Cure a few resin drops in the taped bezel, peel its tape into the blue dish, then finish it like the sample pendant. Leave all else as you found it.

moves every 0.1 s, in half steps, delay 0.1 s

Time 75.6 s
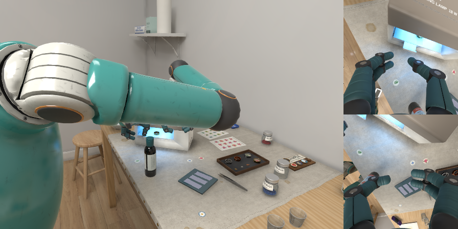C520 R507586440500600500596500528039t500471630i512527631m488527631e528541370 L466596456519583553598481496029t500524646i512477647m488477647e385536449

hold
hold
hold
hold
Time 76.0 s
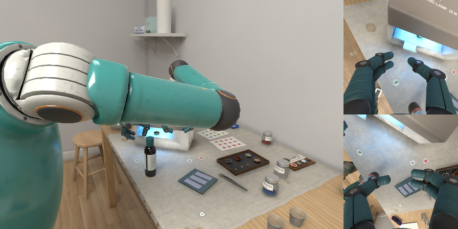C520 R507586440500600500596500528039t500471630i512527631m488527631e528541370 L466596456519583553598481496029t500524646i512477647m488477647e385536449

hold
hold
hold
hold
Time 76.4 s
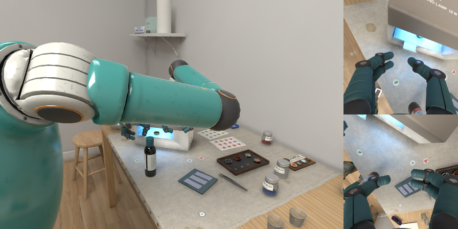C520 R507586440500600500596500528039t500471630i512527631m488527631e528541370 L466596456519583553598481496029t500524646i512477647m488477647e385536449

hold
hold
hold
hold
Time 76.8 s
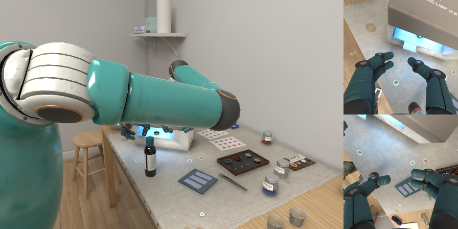C520 R507586440500600500596500528039t500471630i512527631m488527631e528541370 L466596456519583553598481496029t500524646i512477647m488477647e385536449

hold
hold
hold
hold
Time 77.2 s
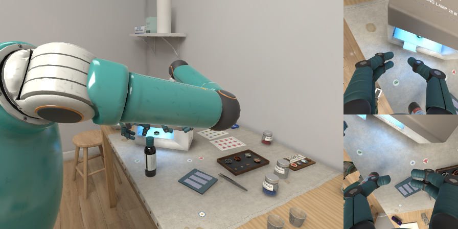C520 R507586440500600500596500528039t500471630i512527631m488527631e528541370 L466596456519583553598481496029t500524646i512477647m488477647e385536449

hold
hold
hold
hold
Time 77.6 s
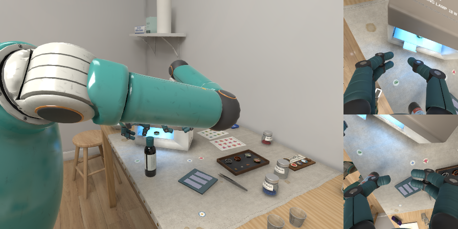C520 R507586440500600500596500528039t500471630i512527631m488527631e528541370 L466596456519583553598481496029t500524646i512477647m488477647e385536449

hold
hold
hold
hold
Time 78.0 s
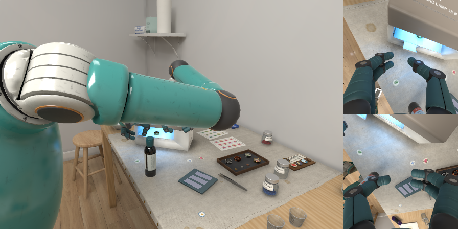C520 R507586440500600500596500528039t500471630i512527631m488527631e528541370 L466596456519583553598481496029t500524646i512477647m488477647e385536449

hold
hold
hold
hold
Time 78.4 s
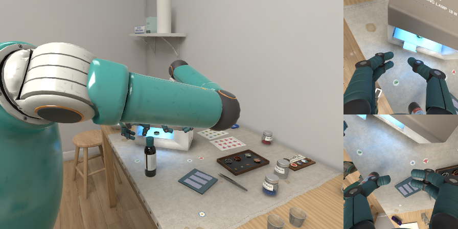C520 R507586440500600500596500528039t500471630i512527631m488527631e528541370 L466596456519583553598481496029t500524646i512477647m488477647e385536449

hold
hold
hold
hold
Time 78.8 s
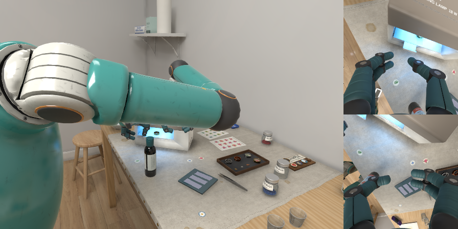C520 R507586440500600500596500528039t500471630i512527631m488527631e528541370 L466596456519583553598481496029t500524646i512477647m488477647e385536449

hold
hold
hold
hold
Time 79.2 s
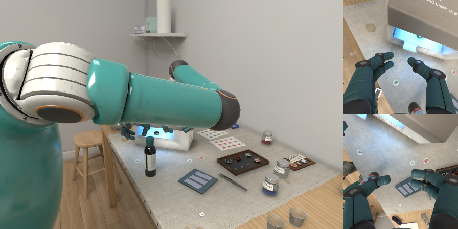C520 R507586440500600500596500528039t500471630i512527631m488527631e528541370 L466596456519583553598481496029t500524646i512477647m488477647e385536449

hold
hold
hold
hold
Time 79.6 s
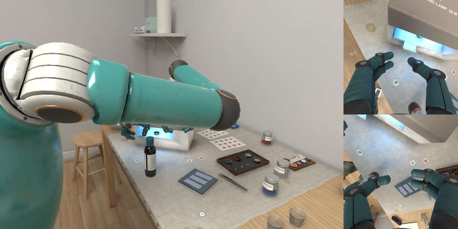C520 R507586440500600500596500528039t500471630i512527631m488527631e528541370 L466596456519583553598481496029t500524646i512477647m488477647e385536449

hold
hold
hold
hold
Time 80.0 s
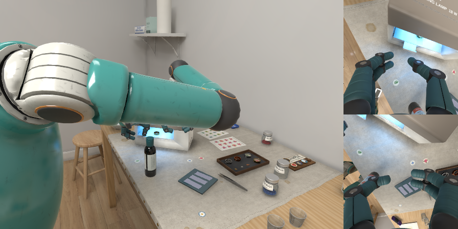C520 R507586440500600500596500528039t500471630i512527631m488527631e528541370 L466596456519583553598481496029t500524646i512477647m488477647e385536449

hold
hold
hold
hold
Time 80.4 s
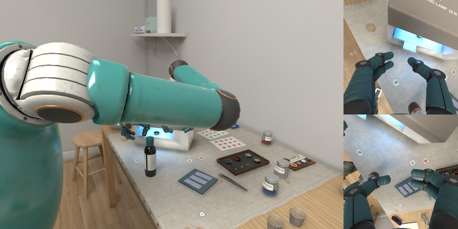C520 R507586440500600500596500528039t500471630i512527631m488527631e528541370 L466596456519583553598481496029t500524646i512477647m488477647e385536449

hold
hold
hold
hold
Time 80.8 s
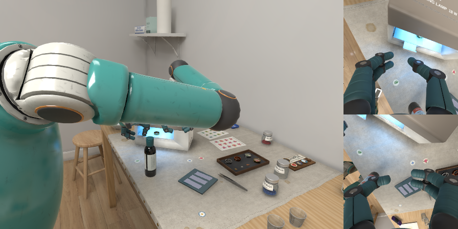C520 R507586440500600500596500528039t500471630i512527631m488527631e528541370 L466596456519583553598481496029t500524646i512477647m488477647e385536449

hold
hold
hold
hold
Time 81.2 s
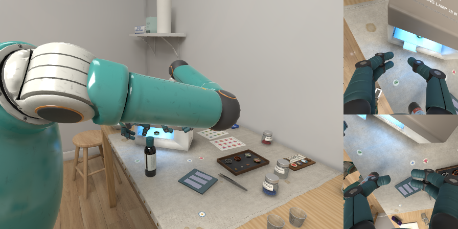C520 R507586440500600500596500528039t500471630i512527631m488527631e528541370 L466596456519583553598481496029t500524646i512477647m488477647e385536449

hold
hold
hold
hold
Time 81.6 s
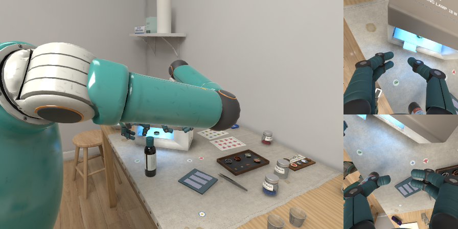C520 R507586440500600500596500528039t500471630i512527631m488527631e528541370 L466596456519583553598481496029t500524646i512477647m488477647e385536449

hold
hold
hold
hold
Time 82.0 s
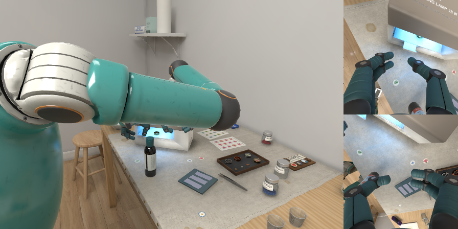C520 R507586440500600500596500528039t500471630i512527631m488527631e528541370 L466596456519583553598481496029t500524646i512477647m488477647e385536449

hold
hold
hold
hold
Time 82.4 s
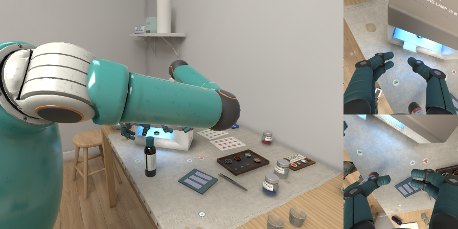C520 R507586440500600500596500528039t500471630i512527631m488527631e528541370 L466596456519583553598481496029t500524646i512477647m488477647e385536449

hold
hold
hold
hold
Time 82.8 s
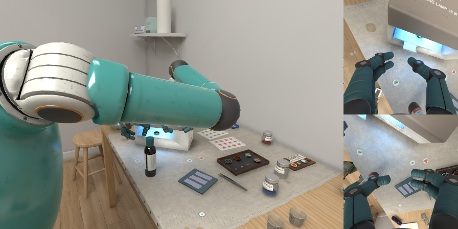C520 R507586440500600500596500528039t500471630i512527631m488527631e528541370 L466596456519583553598481496029t500524646i512477647m488477647e385536449

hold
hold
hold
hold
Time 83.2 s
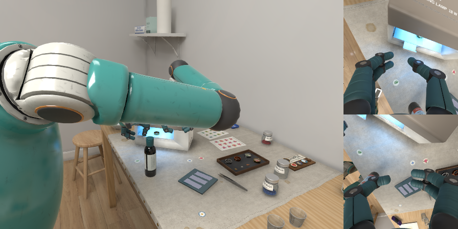C520 R507586440500600500596500528039t500471630i512527631m488527631e528541370 L466596456519583553598481496029t500524646i512477647m488477647e385536449

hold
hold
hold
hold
